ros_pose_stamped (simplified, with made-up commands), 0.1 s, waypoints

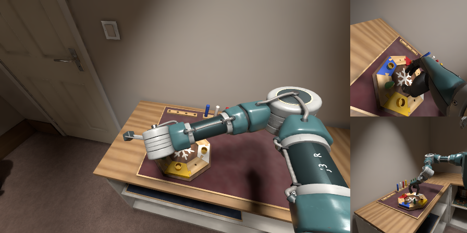R 455 44 135, 8 -5 -100, 98 -16 9, 34, tips 15 22 124, 24 71 125, 7 71 126, -10 41 63, -21 39 58. Base. Camera 135 4 608, 72 4 -70, 5 -100 0
pose: {position: {x: 0.4546, y: 0.0443, z: 0.1349}, orientation: {x: 0.763, y: 0.645, z: 0.014, w: 0.045}}
gripper: {position: 0.0336}
thumb: {thumb_x: 0.0148, thumb_y: 0.0223, thumb_z: 0.1240}
index: {index_x: 0.0242, index_y: 0.0707, index_z: 0.1251}
middle: {middle_x: 0.0067, middle_y: 0.0710, middle_z: 0.1257}
ring: {ring_x: -0.0098, ring_y: 0.0410, ring_z: 0.0634}
little: {little_x: -0.0212, little_y: 0.0388, little_z: 0.0579}
base: {forward: 0.0000, left: 0.0000, turn_left: 0.000}

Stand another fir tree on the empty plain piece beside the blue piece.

pose: {position: {x: 0.5036, y: -0.0517, z: 0.1391}, orientation: {x: 0.763, y: 0.644, z: 0.022, w: 0.040}}
gripper: {position: 0.0331}
thumb: {thumb_x: 0.0150, thumb_y: 0.0231, thumb_z: 0.1240}
index: {index_x: 0.0242, index_y: 0.0708, index_z: 0.1251}
middle: {middle_x: 0.0067, middle_y: 0.0711, middle_z: 0.1257}
ring: {ring_x: -0.0098, ring_y: 0.0404, ring_z: 0.0661}
little: {little_x: -0.0211, little_y: 0.0389, little_z: 0.0590}
base: {forward: 0.0002, left: 0.0008, turn_left: 0.000}
